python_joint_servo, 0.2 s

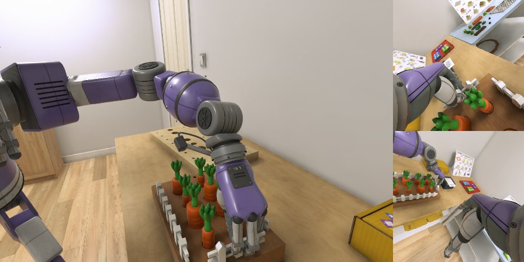R joints 157 20 -79 131 -87 100 -70, 355 16 282, 0 0 -100, 100 0 0, 96, tips 15 -12 123, 21 106 124, 4 106 125, -13 107 122. L joints -48 137 69 71 114 -42 -24, 669 210 86, 2 2 -100, -74 67 0, 7, tips 15 -36 124, 24 -58 125, 6 -58 125, -11 -43 56. Torso joints 307. Base. Camera 781 -59 391, -53 78 -32, 84 55 -5
right.servo_j([2.736, 0.357, -1.383, 2.288, -1.519, 1.740, -1.213])
right.gripper.move(0.096)
right.move_thumb(0.015, -0.012, 0.123)
right.move_index(0.021, 0.106, 0.124)
right.move_middle(0.004, 0.106, 0.125)
right.move_ring(-0.013, 0.107, 0.122)
left.servo_j([-0.830, 2.389, 1.199, 1.247, 1.986, -0.725, -0.411])
left.gripper.move(0.007)
left.move_thumb(0.015, -0.036, 0.124)
left.move_index(0.024, -0.058, 0.125)
left.move_middle(0.006, -0.058, 0.125)
left.move_ring(-0.011, -0.043, 0.056)
torso.move(0.307)
base.move(0.000, 0.000, 0.000)

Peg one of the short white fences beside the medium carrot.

left.servo_j([-0.844, 2.391, 1.195, 1.245, 1.983, -0.708, -0.413])
left.gripper.move(0.000)
left.move_thumb(0.016, -0.043, 0.122)
left.move_index(0.023, -0.054, 0.123)
left.move_middle(0.006, -0.054, 0.123)
